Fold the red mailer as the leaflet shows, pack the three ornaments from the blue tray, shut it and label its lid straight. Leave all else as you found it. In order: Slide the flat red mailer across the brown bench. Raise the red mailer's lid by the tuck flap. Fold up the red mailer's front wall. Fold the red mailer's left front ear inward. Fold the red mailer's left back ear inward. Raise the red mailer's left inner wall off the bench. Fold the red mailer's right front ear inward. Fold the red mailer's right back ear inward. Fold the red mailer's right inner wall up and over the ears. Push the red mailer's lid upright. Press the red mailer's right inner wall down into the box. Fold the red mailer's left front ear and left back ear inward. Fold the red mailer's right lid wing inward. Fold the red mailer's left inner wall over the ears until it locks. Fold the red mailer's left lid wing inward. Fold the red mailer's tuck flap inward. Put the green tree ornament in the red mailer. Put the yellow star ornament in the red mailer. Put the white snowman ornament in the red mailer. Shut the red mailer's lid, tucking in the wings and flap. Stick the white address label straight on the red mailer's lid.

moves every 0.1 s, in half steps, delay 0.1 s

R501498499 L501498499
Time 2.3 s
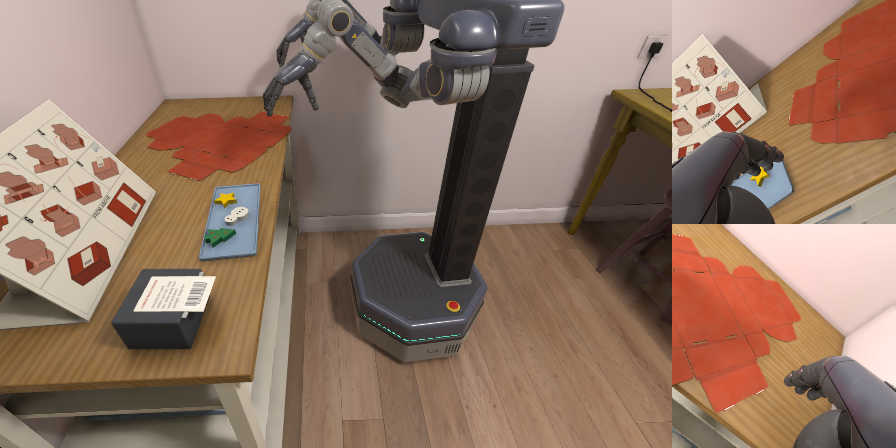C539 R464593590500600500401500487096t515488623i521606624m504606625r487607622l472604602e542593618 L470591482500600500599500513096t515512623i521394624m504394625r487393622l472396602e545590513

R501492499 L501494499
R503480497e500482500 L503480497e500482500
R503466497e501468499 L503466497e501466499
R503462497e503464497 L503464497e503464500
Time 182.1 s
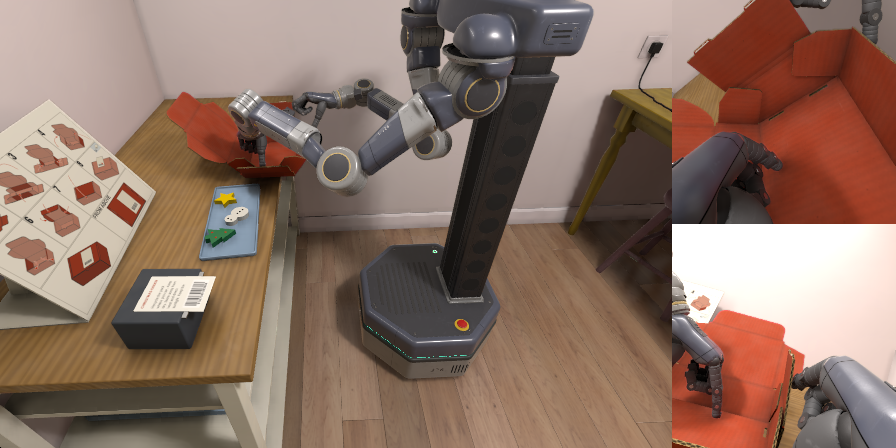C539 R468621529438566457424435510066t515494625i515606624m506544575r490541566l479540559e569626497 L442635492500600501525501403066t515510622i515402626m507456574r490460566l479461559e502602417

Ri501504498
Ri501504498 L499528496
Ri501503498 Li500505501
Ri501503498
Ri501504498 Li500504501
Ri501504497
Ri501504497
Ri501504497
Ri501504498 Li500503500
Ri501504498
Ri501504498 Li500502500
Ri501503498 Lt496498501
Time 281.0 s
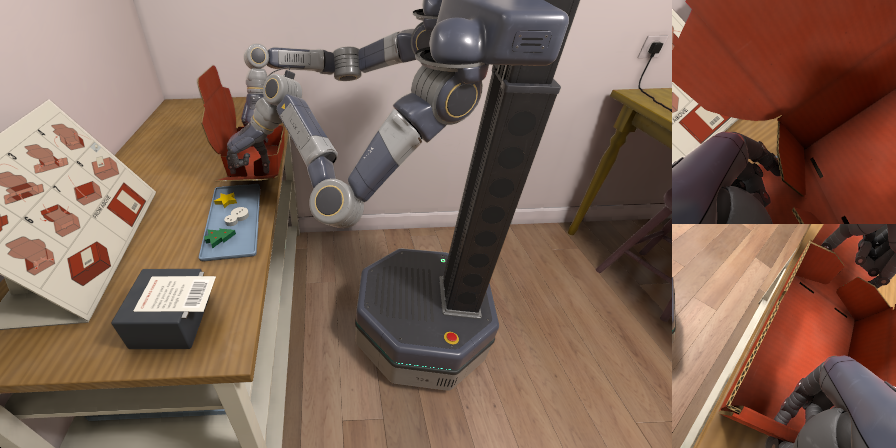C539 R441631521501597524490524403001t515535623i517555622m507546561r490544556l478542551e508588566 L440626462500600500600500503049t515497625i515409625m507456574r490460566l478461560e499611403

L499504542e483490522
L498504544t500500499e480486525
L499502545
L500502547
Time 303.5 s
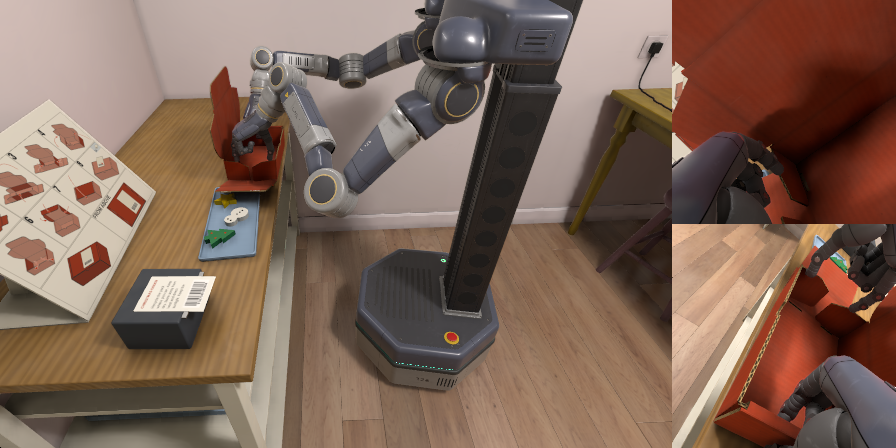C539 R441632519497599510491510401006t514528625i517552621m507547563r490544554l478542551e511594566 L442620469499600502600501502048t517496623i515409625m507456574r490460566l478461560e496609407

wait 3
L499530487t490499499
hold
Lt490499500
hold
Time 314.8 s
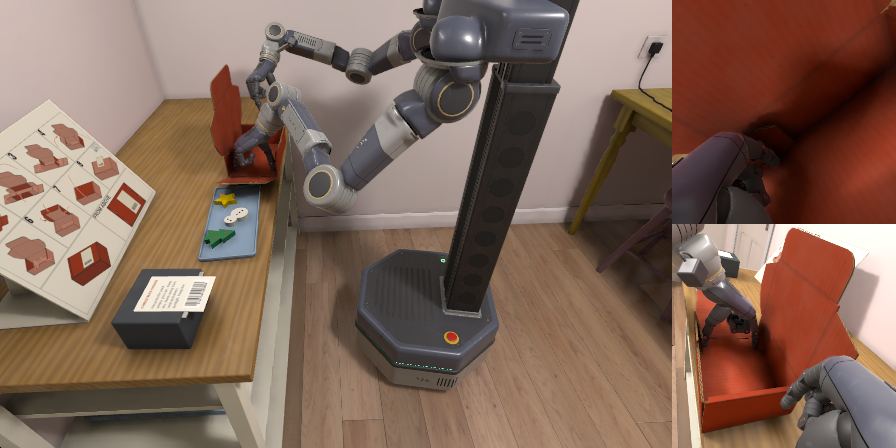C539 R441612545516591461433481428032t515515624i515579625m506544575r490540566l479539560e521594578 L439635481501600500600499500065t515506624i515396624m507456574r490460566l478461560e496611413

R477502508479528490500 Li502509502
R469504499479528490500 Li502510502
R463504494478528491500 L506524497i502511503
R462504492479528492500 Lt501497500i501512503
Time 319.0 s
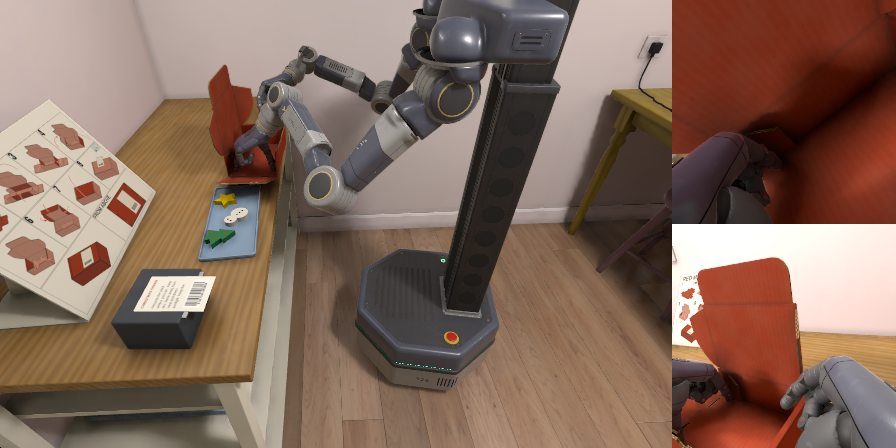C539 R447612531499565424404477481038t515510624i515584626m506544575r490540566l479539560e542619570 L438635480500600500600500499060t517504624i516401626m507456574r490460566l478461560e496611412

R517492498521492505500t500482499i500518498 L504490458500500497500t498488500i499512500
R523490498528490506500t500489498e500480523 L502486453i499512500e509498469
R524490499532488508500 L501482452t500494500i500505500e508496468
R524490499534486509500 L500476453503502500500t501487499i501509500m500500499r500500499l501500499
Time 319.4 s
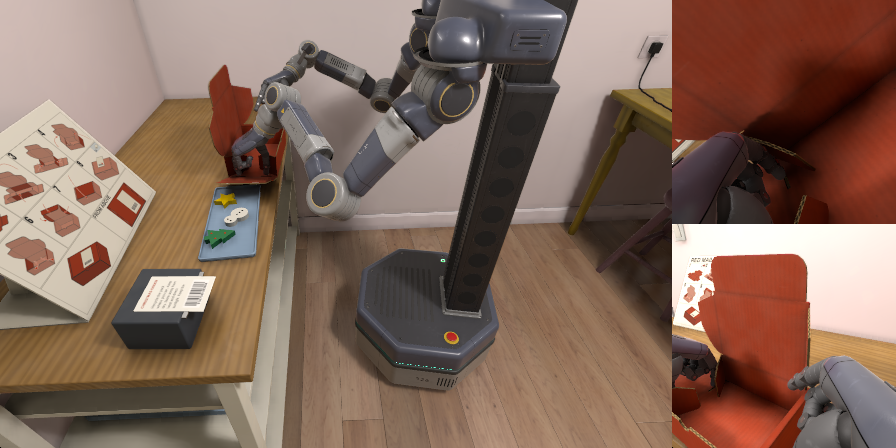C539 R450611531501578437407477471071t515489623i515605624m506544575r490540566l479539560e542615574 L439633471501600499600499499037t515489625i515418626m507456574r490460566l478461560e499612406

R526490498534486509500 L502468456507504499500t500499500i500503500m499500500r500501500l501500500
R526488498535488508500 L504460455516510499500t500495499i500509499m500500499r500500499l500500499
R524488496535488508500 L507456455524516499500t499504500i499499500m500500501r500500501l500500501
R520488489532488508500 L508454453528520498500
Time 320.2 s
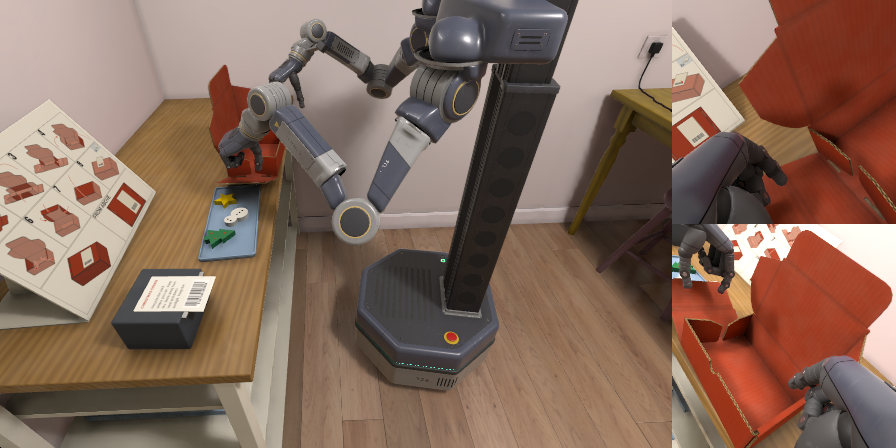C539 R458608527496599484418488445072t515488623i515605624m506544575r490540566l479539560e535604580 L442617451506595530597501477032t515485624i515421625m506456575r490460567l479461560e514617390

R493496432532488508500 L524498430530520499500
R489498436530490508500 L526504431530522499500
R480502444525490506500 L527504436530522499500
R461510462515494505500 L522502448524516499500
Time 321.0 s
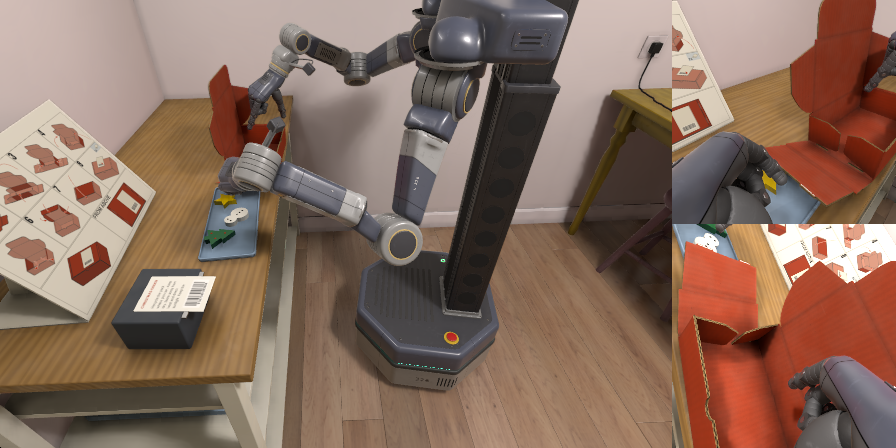C539 R443613508489599513425501434072t515488623i515605624m506544575r490540566l479539560e515594571 L450617431517580558590512457032t515485624i515421625m506456575r490460567l478461559e528623388

R489562500
R499564501
R500560503
R501552501
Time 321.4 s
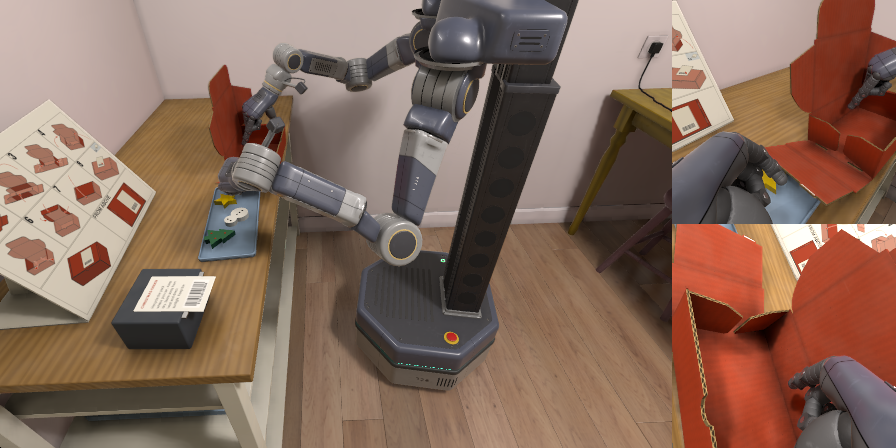C539 R440627508489599513425500434072t515488623i515605624m506544575r490540566l479539560e519601570 L450616431517580558590512457032t515485624i515421625m506456575r490460567l478461559e528623388

R503542500 L501500501
R503532500
R503526500
R501518501
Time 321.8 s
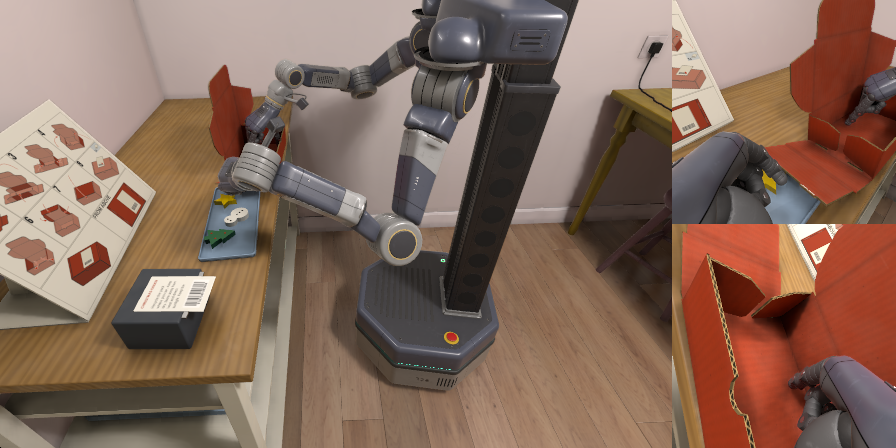C539 R440635508489599513425500434072t515487623i515606624m506544575r490540566l479539560e521605569 L450616431517580557590512457032t515485624i515421625m506456575r490460567l478461559e528623388

R503520503501500499500
hold
Rt502502501
hold
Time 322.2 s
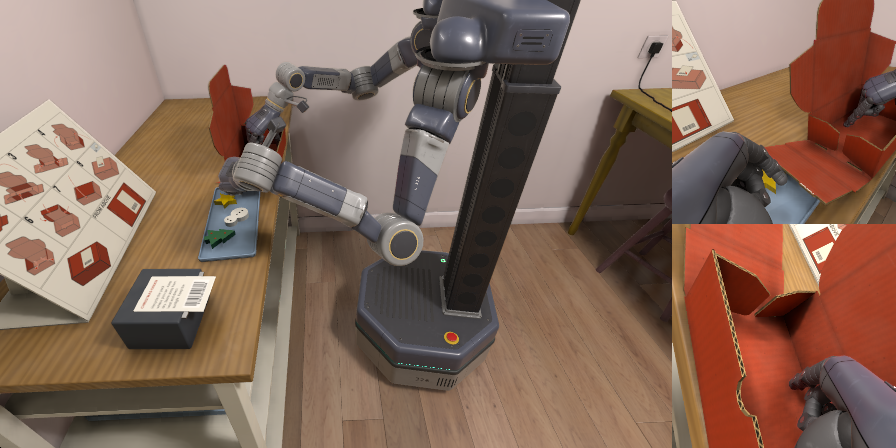C539 R440636508488598513425500434073t514486622i514605624m506544575r490540566l479539560e521605569 L450616431517580558590512457032t515485624i515421625m506456575r490460567l478461559e528623388

hold
Rt503503501i502501500
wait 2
L500498503
Rt503504501i502500500
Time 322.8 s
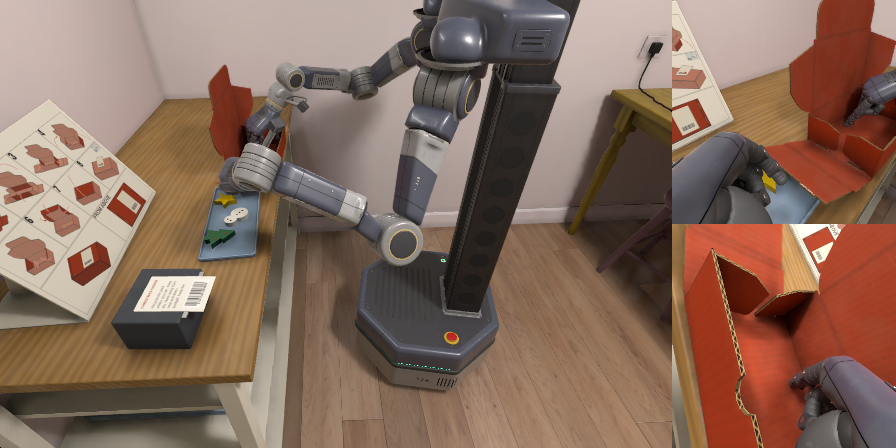C539 R440636508488598513425500434073t514487622i515606624m506544575r490540566l479539560e521605569 L450616431517580558590512457032t515485624i515421625m506456575r490460567l478461559e528623388

hold
hold
Rt503505501 L501520501500500503500
L501542504
Rt503505501 L501548510500500503500
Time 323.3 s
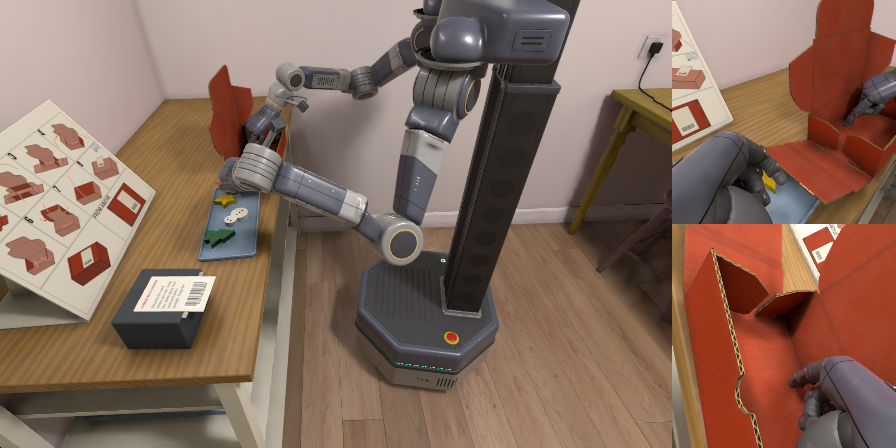C539 R440636508488598513425500434073t515487622i515607623m506544575r490540566l479539560e521605569 L450619431516580557589513457032t515485624i515421625m506456575r490460567l478461559e530625390

L501542516
Ri501498501 L501526527
Ri501497501 L501508535500502503500e504502507
L499490534497506506500
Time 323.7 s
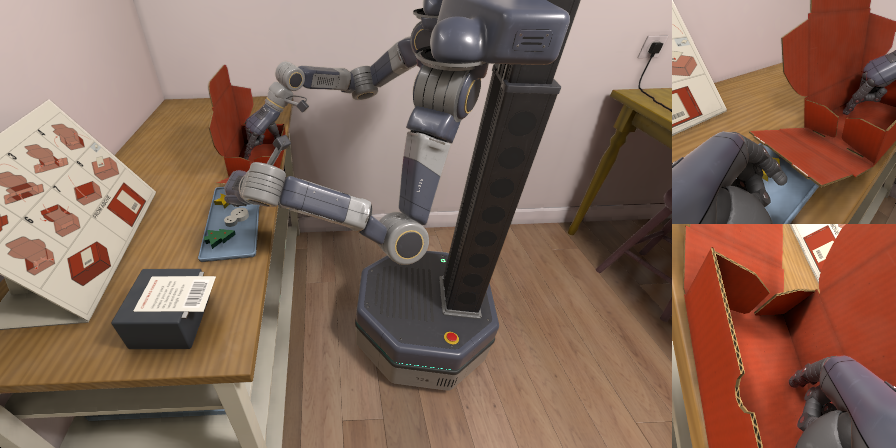C539 R440636508489598514425500434073t515487622i515607623m506544575r490540566l479539560e521605569 L451627436515580557589514457032t515485624i515421625m506456575r490460567l478461559e532627394

Ri501496501 L498476527497512508500
Rt503505501 L495468524495520515500
Ri501495501 L492466521492528521500
Ri501493502 L491470522490534527500
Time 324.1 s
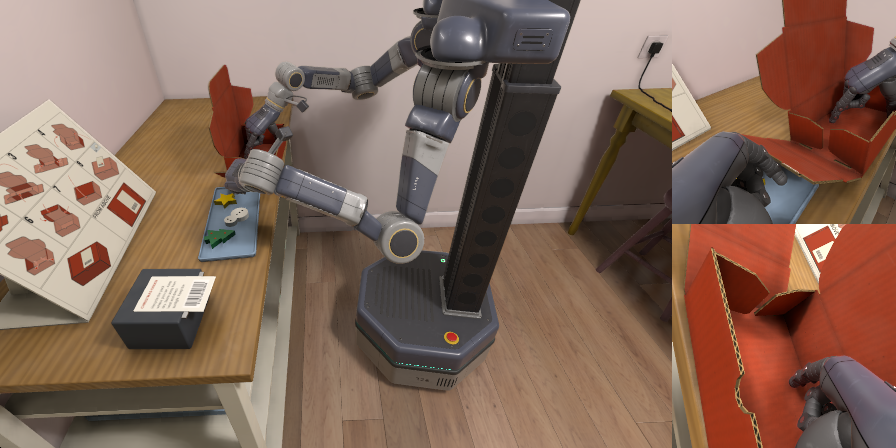C539 R440636508488598514425500434074t515487622i515607623m506544575r490540566l479539560e521605569 L450622441514584553582521446032t515485624i515421625m506456575r490460567l478461559e527624391

Ri501491503 L490474524489538532500
Ri501489504 L488478528489542532500
Ri501487504 L487482529489542532500
Ri501486504 L487484532488542534500
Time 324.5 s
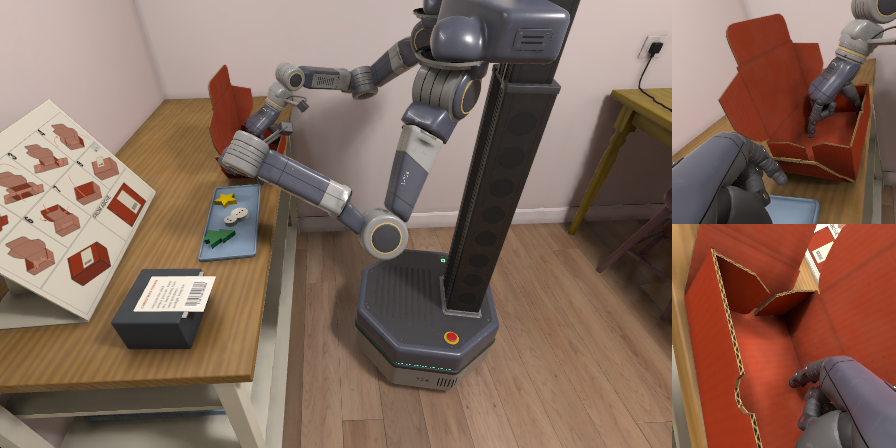C539 R440636508488598513425500434074t515486622i515606623m506544575r490540566l479539560e521605569 L447617446508591542555531422032t515485624i515421625m506456575r490460567l478461559e517618389

Ri501485504 L487484535488540534500
L488484539489536529500
Ri502487503 L491486545492530524500
L493488551495518513500e470480509
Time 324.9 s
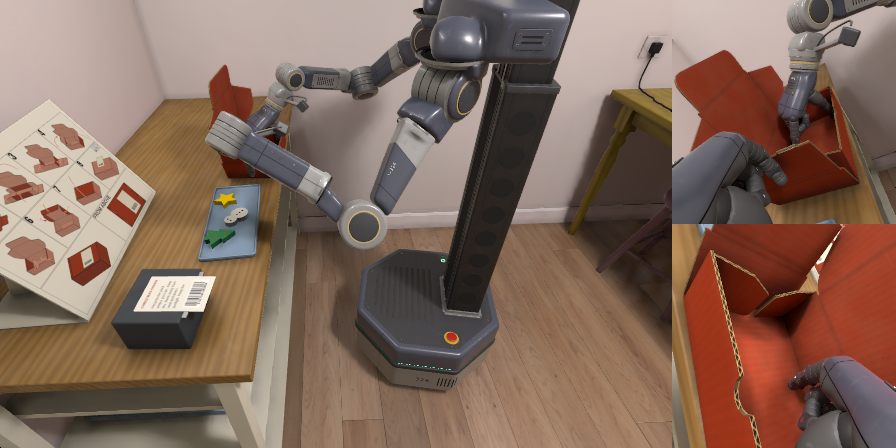C539 R440635508488598513425499434072t515486622i515604624m506544575r490540566l479539560e521605569 L443613454497594533522533408032t515485624i515421625m506456575r490460567l478461559e508612390

L497490558500506506500e476488512
L500496558503500503500
L500504555504500502500
L500516550506500500500
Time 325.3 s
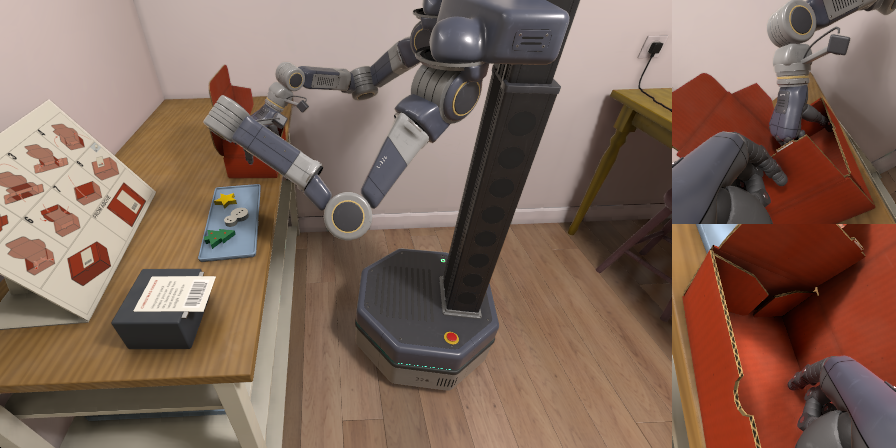C539 R440635508488598513425499434072t515486622i515604624m506544575r490540566l479539560e521605569 L442612466494594533515534407031t515485624i515423625m506456575r490460567l478461559e504611394

L502524542i499497501
L502530534500500500500i499494501
L501532524497500500500i499494501
L500530517i499495500
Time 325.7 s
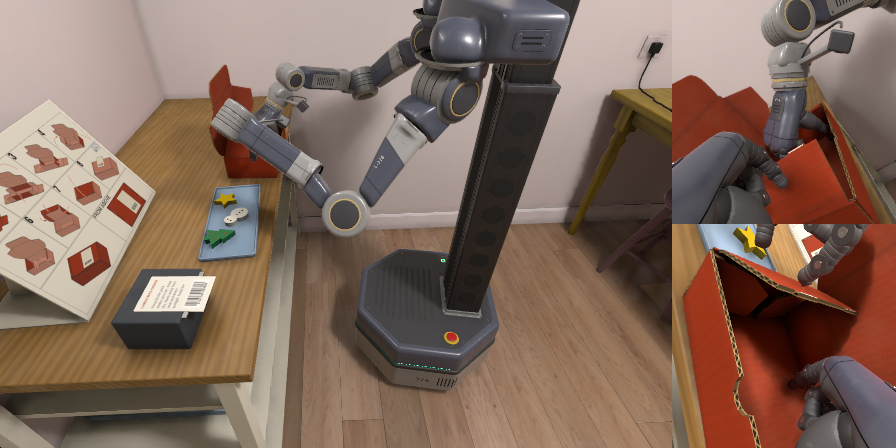C539 R440635508488598513425499434072t515486622i515604624m506544575r490540566l479539560e521605569 L443617474494594535515535408031t515485624i515423626m506456575r490460567l478461559e505614398

L501522510i500496500
L501512504497500500500
hold
hold
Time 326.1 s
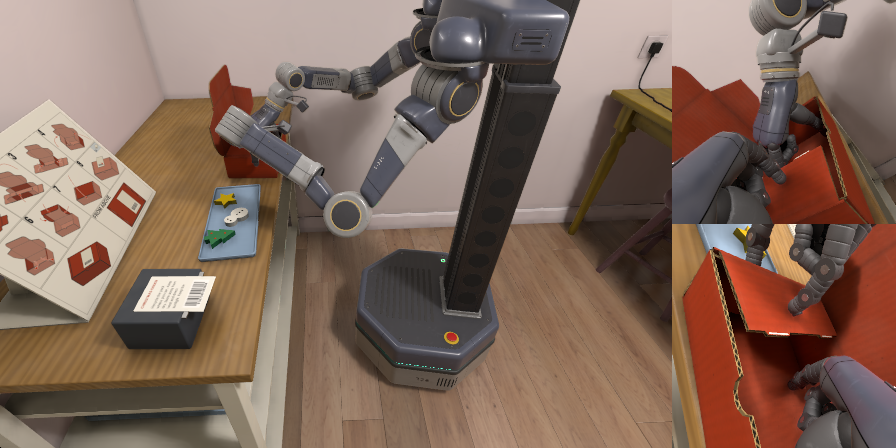C539 R440635508488598513425499434072t515486622i515604624m506544575r490540566l479539560e521605569 L443621476494594534515534407033t515485624i514419626m506456575r490460567l478461559e505615398

Li500501500
Li501501500
Li501502500
hold
Li501503500
hold
Li500504500
Li500504500
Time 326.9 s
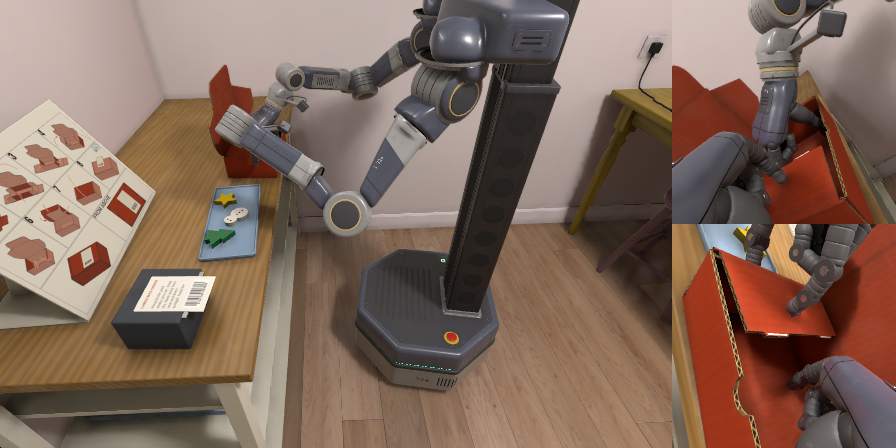C539 R440635508488598513425499434072t515487622i515604624m506544575r490540566l479539560e521605569 L443621476494594533515534407033t515485624i515419626m506456575r490460567l478461559e505615398

hold
hold
hold
Li501503499
hold
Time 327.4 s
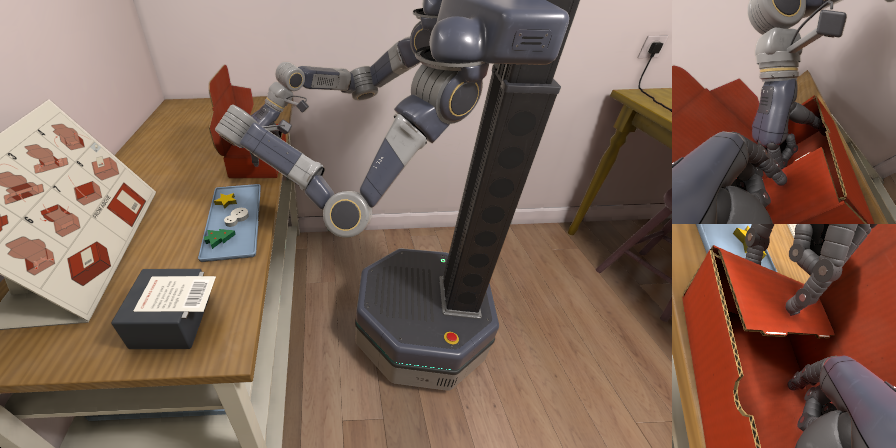C539 R440635508488598513425499434072t515487622i515604624m506544575r490540566l479539560e521605569 L443621476494594533515534407032t515485624i515421626m506456575r490460567l478461559e505615398

hold
hold
hold
Rt503505501 Li500502501
hold
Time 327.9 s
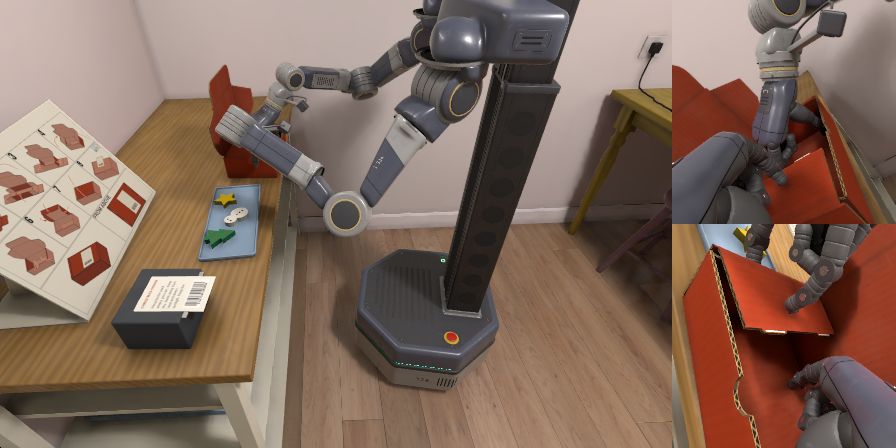C539 R440635508488598513425499434072t515487622i515604624m506544575r490540566l479539560e521605569 L443621476494594533515534407032t515486624i515422625m506456575r490460567l478461559e505615398

hold
Li500501500
hold
hold
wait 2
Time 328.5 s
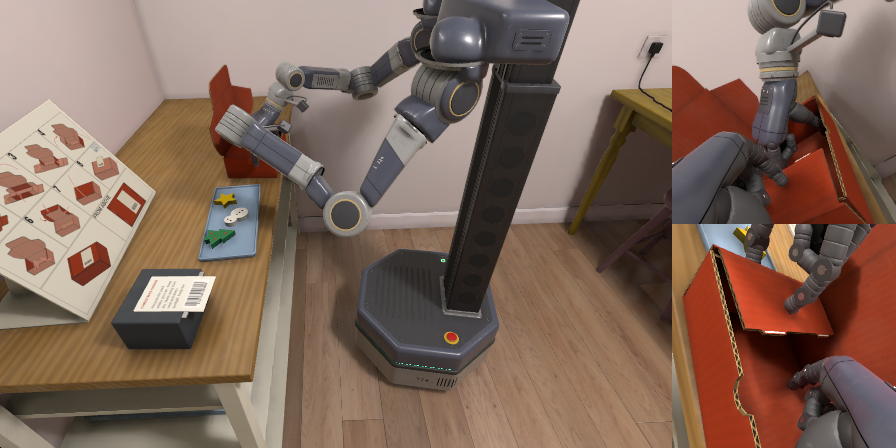C539 R440635508488598513425499434072t515487622i515604624m506544575r490540566l479539560e521605569 L443621476494594533515534407032t515485624i515422626m506456575r490460567l478461559e505615398

Li500500499
hold
hold
hold
Li500501501
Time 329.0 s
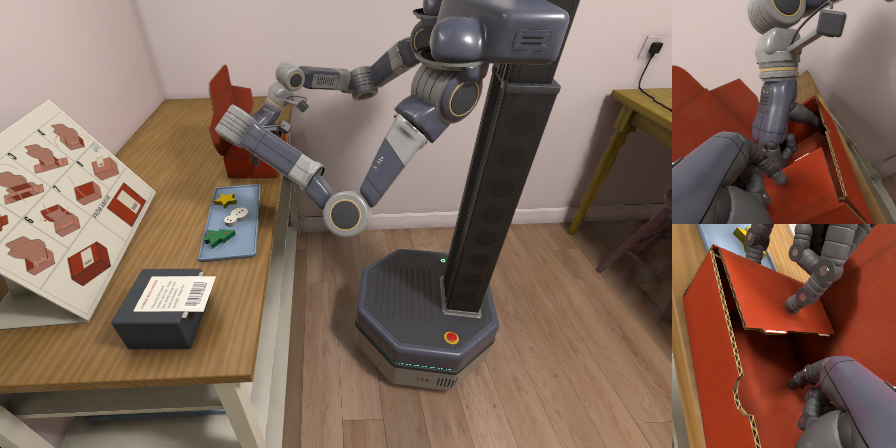C539 R440635508488598513425499434072t515487622i515604624m506544575r490540566l479539560e521605569 L443621476494594533515534407032t515485624i515421625m506456575r490460567l478461559e505615398

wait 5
Rt504505501
hold
hold
hold
hold
Li500500499
hold
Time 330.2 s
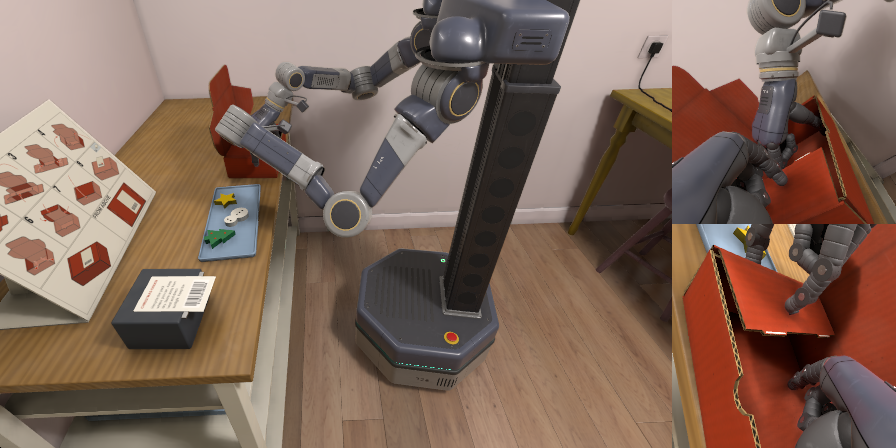C539 R440635508488598513425499434072t515487622i515604624m506544575r490540566l479539560e521605569 L443621476494594533515534407032t515485624i515421625m506456575r490460567l478461559e505615398

hold
Li500501500
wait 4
Li500501501
hold
Lt500496500i500504500
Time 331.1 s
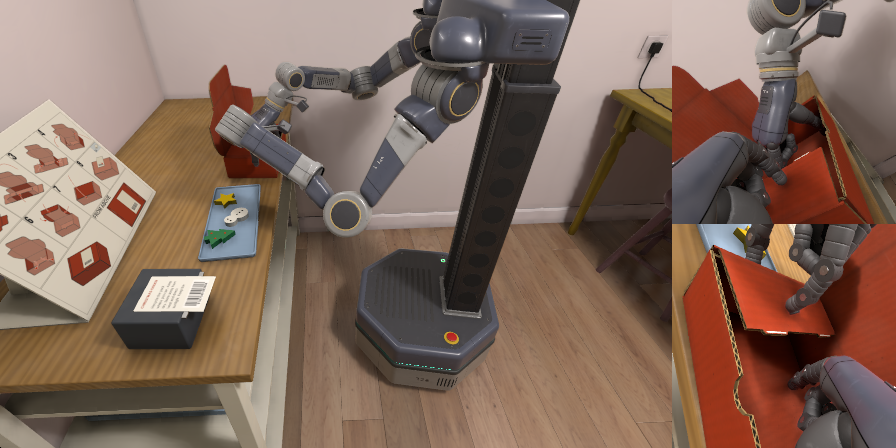C539 R440635508488598513425499434072t515487622i515604624m506544575r490540566l479539560e521605569 L443621476494594533515534407032t515485624i515421626m506456575r490460567l478461559e505615398

L500504503493500498500t500495500i500505500
L500508503483500497500t500495500i500505500
L500510503477502497500t500496500i500505500
L500510503475502497500t500501500i500506500
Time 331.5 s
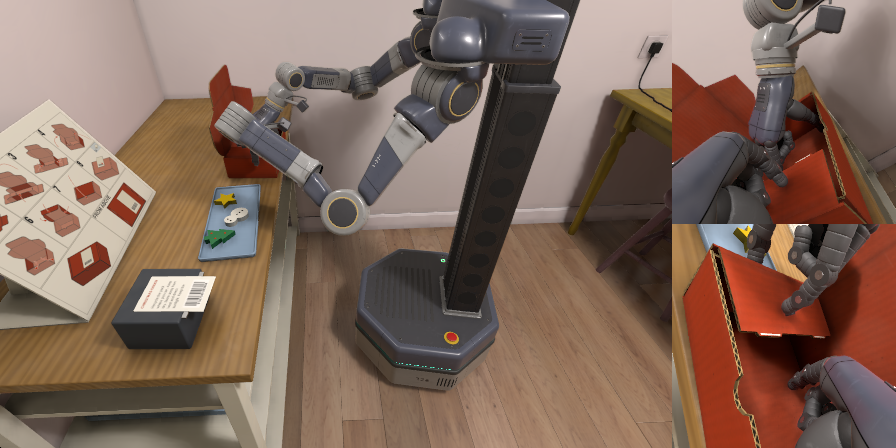C539 R440635508488598513425499434072t515487622i515604624m506544575r490540566l479539560e521605569 L443622476496597526515526405027t515481624i515423626m506456575r490460567l478461559e502612398

L500510506475500497500i500507500
L500512503476500495500
L499514501475502497500i500509499e473468504
L497516500475502497500i501510499
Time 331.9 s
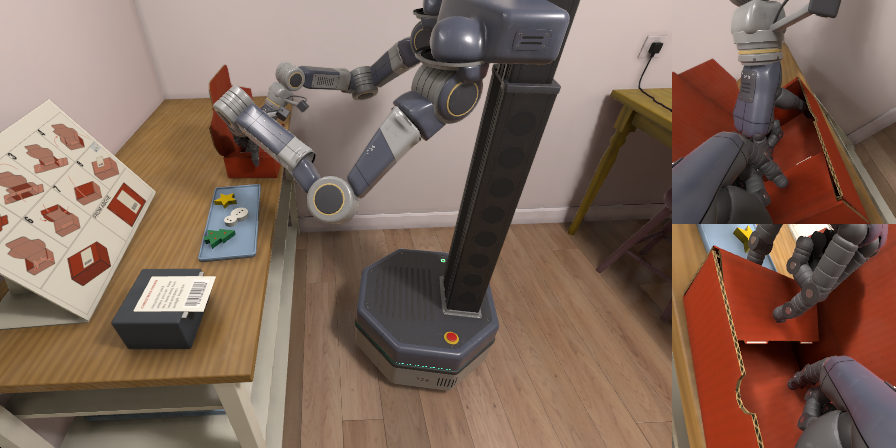C539 R440635508488598513425499434072t515487622i515604624m506544575r490540566l479539560e521605569 L443623476499600508515508401027t515482624i514424626m506456575r490460567l478461559e495605400

L499514501475500497500i501506499
L499512501475500497500t501492499i502510498m500500498r500500498
L499512501477502497500m500500497r500500497l501500498
R504522502 L500512500477502497500m500500497
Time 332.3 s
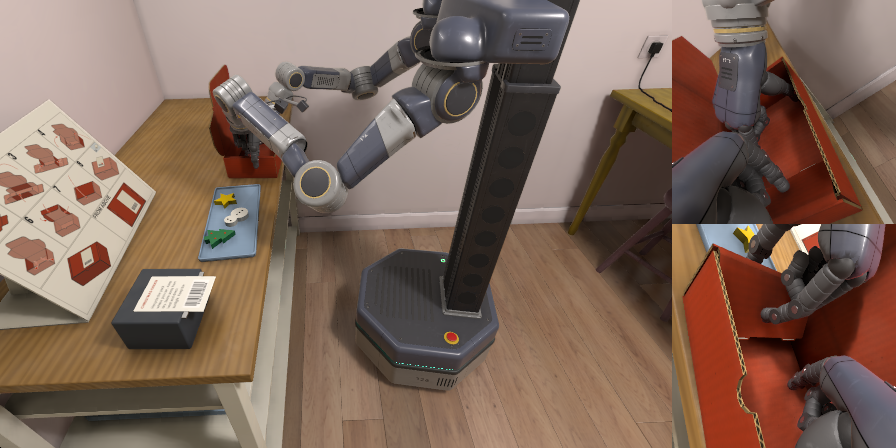C539 R440635508488598513425499434072t515487622i516604624m506544575r490540566l479539560e521605569 L442626476501599490514490402020t515478624i515431625m506456574r490460566l478461559e490599403

L500512500479500498500t500496500i500507499
L500510500483500497500i500507499m500500499r500499499
L501510499489500497500t500496499m500500499l500500499
L500508497494500500500t500496499i501506499
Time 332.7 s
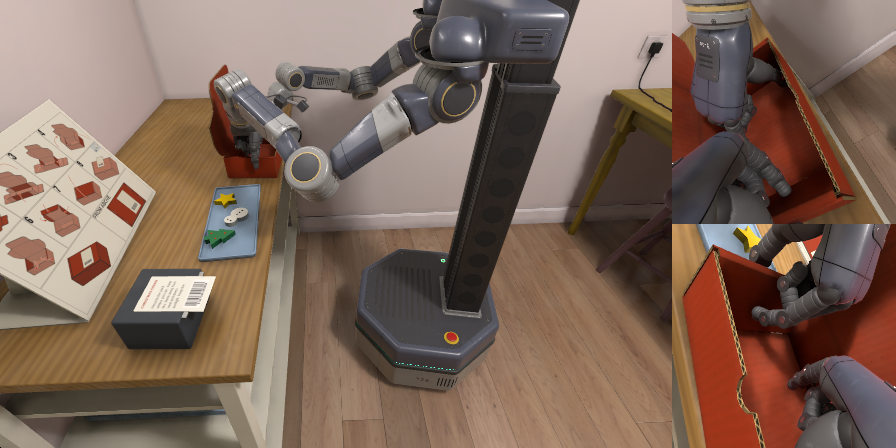C539 R440635508488598513425499434072t515487622i516604624m506544575r490540566l479539560e521605569 L442628475503597476513475404014t515475624i515435625m506456571r490459563l479461557e487595407

L502510496497500500500t500496499r500500499
L502510496497502500500t500496500i501505499
L500510497i501505499
L502510496499500499500
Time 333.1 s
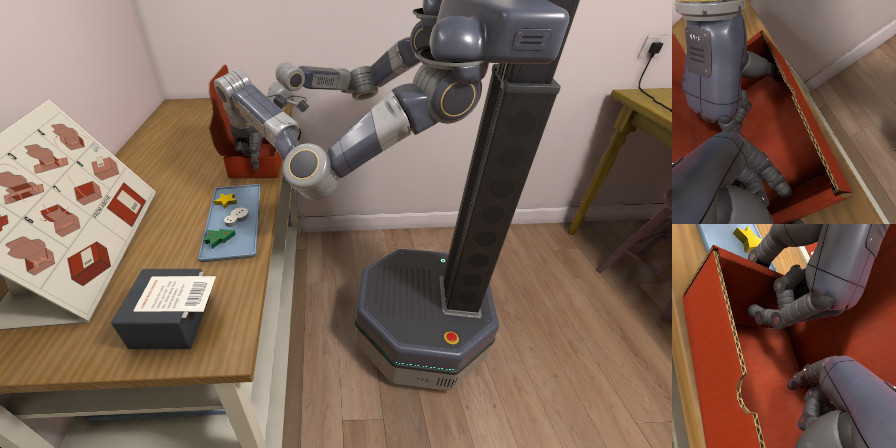C539 R440635508488598513425499434072t515487622i515604624m506544575r490540566l479539560e521605569 L442629475503596473513473405011t515472623i516437624m506456570r490459563l479461557e487595407

L502510493l500499500
hold
L502510493
L502508490
L500506489
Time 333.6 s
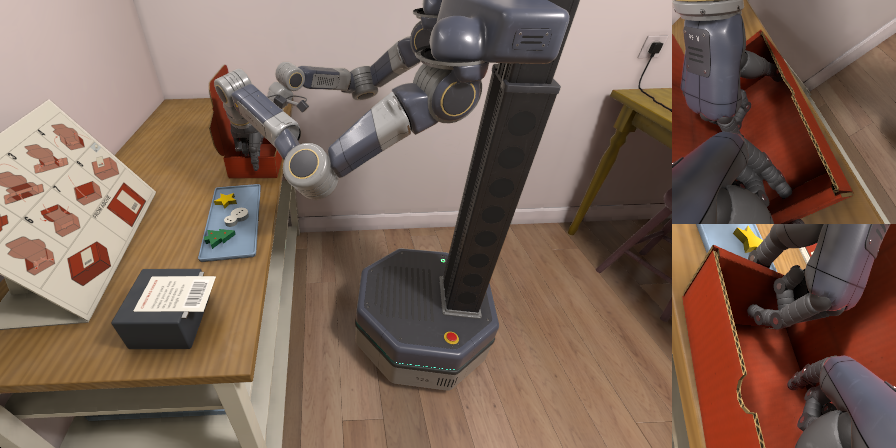C539 R440635508488598513425499434072t515487622i516604624m506544575r490540566l479539560e521605569 L442629475503596473513473404011t515472624i516437624m506456570r490459562l478460557e487595407

Ri501487503 L500506489t500498499
L502504487
L500502486
hold
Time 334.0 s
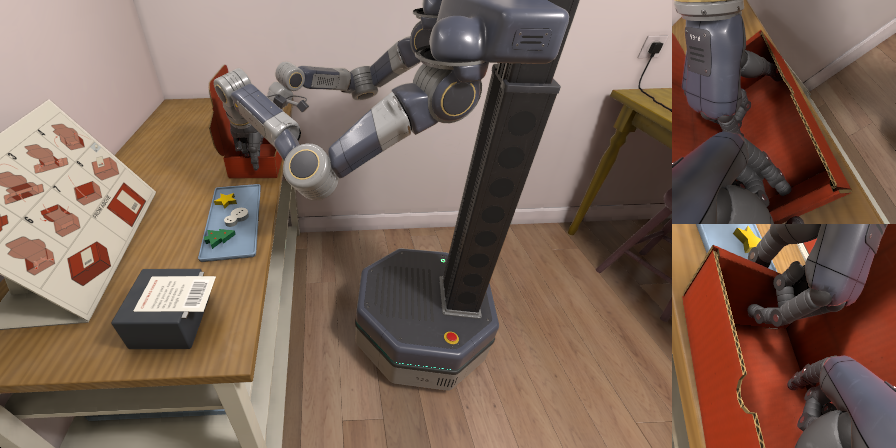C539 R440635508488598513425499434072t515487622i515604624m506544575r490540566l479539560e521605569 L442628474503596474513473404010t515470623i515433625m506456570r490459562l478460557e487595406

L500502489
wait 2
Li501510498
hold
R500500500500500500500 L499500499500500500500
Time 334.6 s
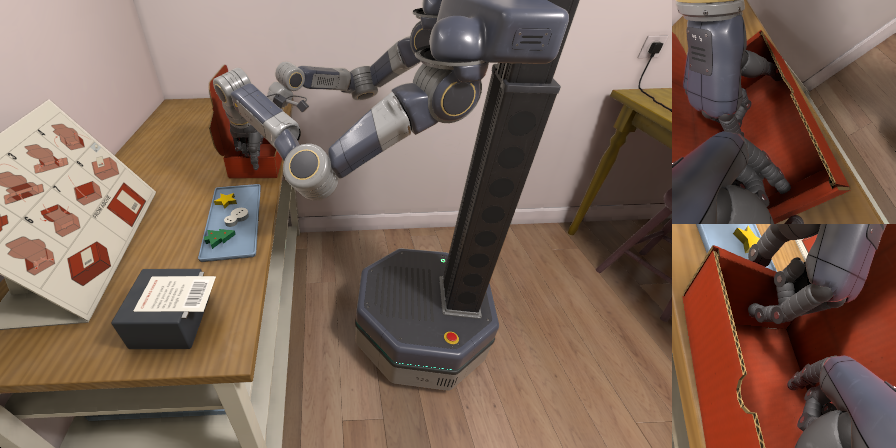C539 R440635508488598513425499434072t515487622i515604624m506544575r490540566l479539560e521605569 L442628474503596473513473404011t515470623i515432626m506456570r490459562l478460557e487595406

hold
R501504499t500502501 L502500496i501509498
Rt498499500i500494501 Lt500498500
Rt497499500
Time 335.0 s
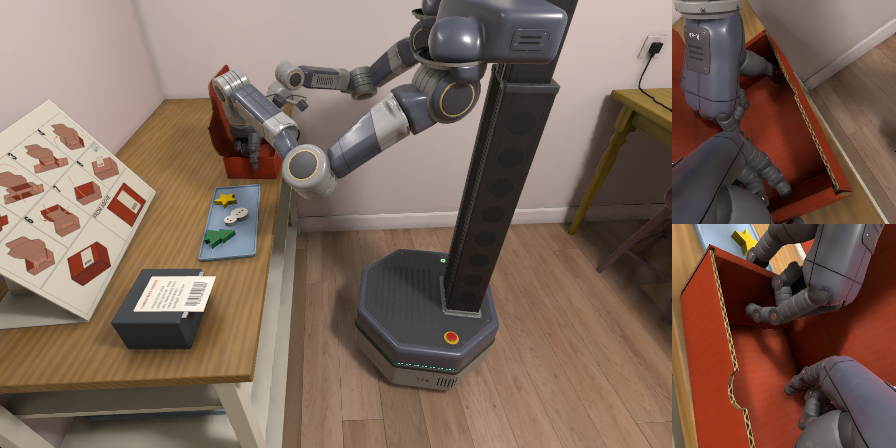C539 R440635507487598512425498433065t518490623i516596626m506544575r490540566l479539560e521605568 L442628473503596473513473405010t515471623i515435625m506456570r490459562l478460557e487595406

Rt497499500 Lt501497500
Lt501495499i501508498
Rt499498500i499497500 Lt501494499i501510498m500500499r500500499l501500499
R503508503 L501500499t501493498i501511497
R506520506504502496500 L502502496t502492498i502512497m500500499
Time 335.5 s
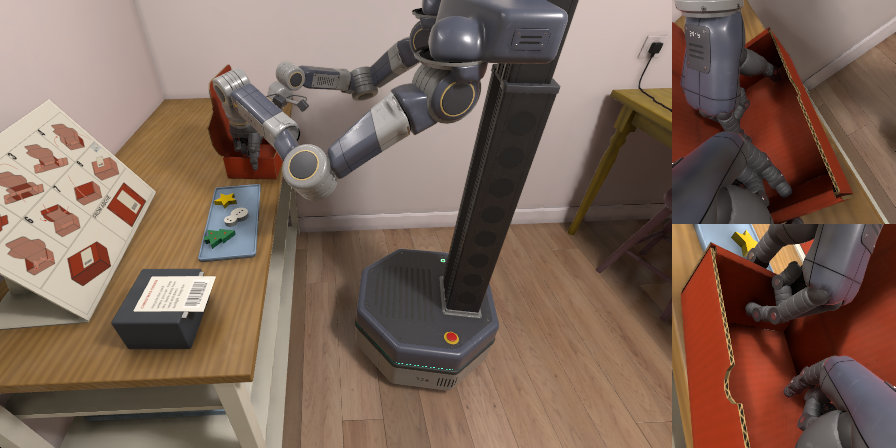C539 R440635508487598512425498433066t515488623i516594626m506544575r490540566l479539560e522605569 L442628473503596473513473405009t515470623i515436625m507456570r490459562l479460556e487595406

R507528507i500497501 L502504493t502490498i502513497m500500499r500499499l500500499
R507530507504502493500 L502504493499498499500t502489497i502515496
Li502517495m500500499r500499499
Rt502499500i502495501 Lt503489497i503519494m500500499r500500499l500500499
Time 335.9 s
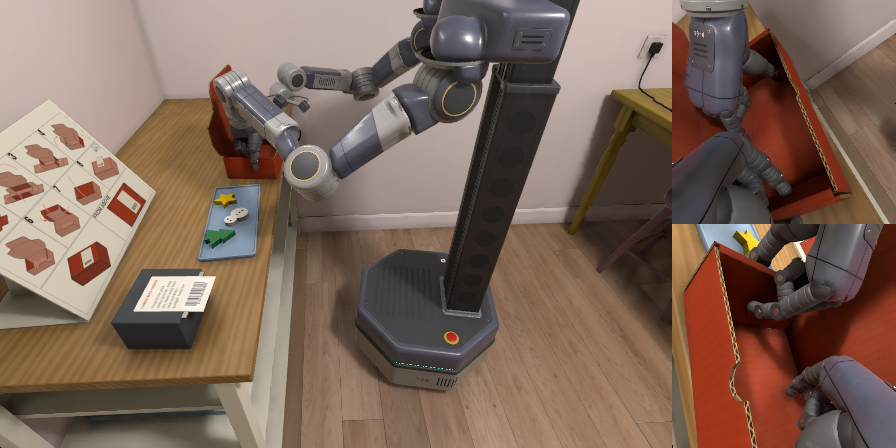C539 R440635508486598512425498434066t513489623i514597626m506544575r490540566l479539560e522606569 L442628473503596474513474404008t514468623i515435626m507457569r490459561l479460555e487595406

Lt503488497i503520494m500500498
Rt503498499 Lt503487496i503521493r500500499
Ri503495501 Lt503485495r500500499
Lt504484495i504522492m500499499l500499499
Rt504498500
